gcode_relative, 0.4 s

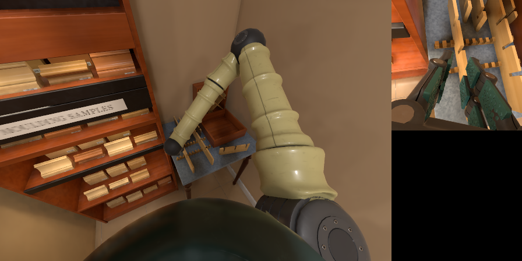R 621 -143 1017, 54 -23 -81, -39 -92 0, 22. Base. Head -25 46. Camera 123 -34 1690, 63 -29 -72, -42 -91 0

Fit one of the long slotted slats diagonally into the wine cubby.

G91 G1 X34.4 Y-30.7 Z-41.0 A-1.9 B-5.3 C17.8 S22.4
